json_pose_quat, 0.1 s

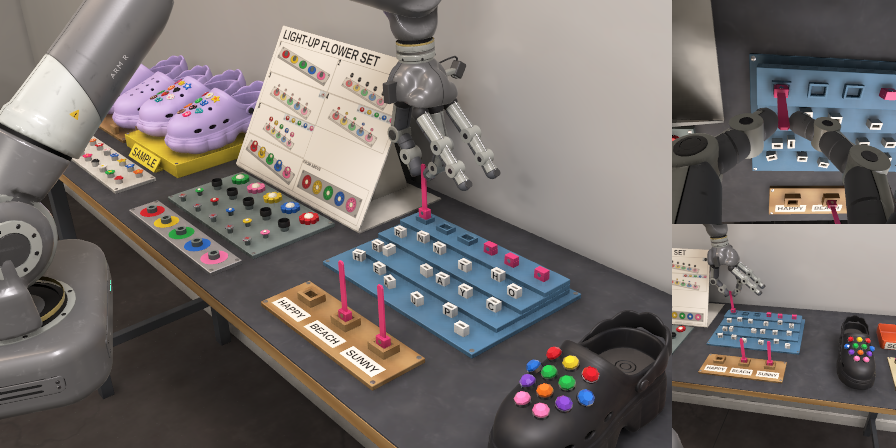R 668 267 124, 2 -5 -100, 40 -92 5, 8, tips 0 -17 176, 30 123 158, 0 14 178, -30 124 157. Base. Camera 277 -920 666, 18 87 -45, 97 -23 -7
{"arm": {"position": [0.668, 0.267, 0.124], "rotation": [0.026, 0.979, 0.203, 0.005], "gripper": 0.008, "thumb": [0.000, -0.017, 0.176], "index": [0.030, 0.123, 0.158], "middle": [0.000, 0.014, 0.178], "ring": [-0.030, 0.124, 0.157]}, "base": [0.000, 0.000, 0.000]}

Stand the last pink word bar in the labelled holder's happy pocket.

{"arm": {"position": [0.668, 0.268, 0.124], "gripper": 0.000, "thumb": [0.000, -0.013, 0.174], "index": [0.030, 0.115, 0.164], "middle": [0.000, 0.008, 0.175], "ring": [-0.030, 0.118, 0.163]}}
